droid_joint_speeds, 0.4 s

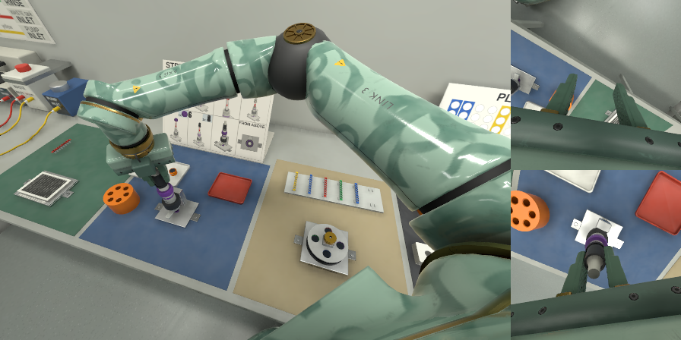R joints 107 3 -106 77 -113 89 -126, 532 21 165, 15 -2 -99, -13 -99 0, 24. L joints 91 55 -69 99 140 -136 -111, 493 316 248, -1 0 -100, 42 91 0, 52. Torso joints 314. Base. Head -28 48. Camera 146 -37 546, 59 -31 -74, -47 -88 0

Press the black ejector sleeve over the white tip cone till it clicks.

[0.00, 0.00, 0.00, 0.00, 0.00, 0.00, -0.01, 0.63, 0.00, 0.00, 0.00, 0.00, 0.00, 0.00, 0.00, 0.53, 0.001, 0.000, 0.000, 0.000, 0.00, 0.00]
